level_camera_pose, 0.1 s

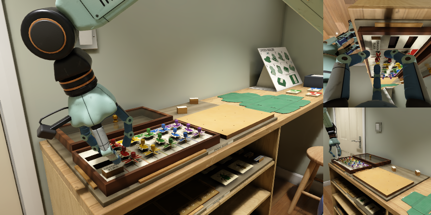R -105 208 430, 26 93 25, -21 -20 96, 39, tips 0 -28 147, 24 14 147, -23 14 147. Base. Camera 291, -1 27 96, 100 3 0
R474552357526593525479480596039t500500500i500500500m500500500 B500500500

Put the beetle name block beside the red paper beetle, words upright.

R476549363527593525481480596040i501500500
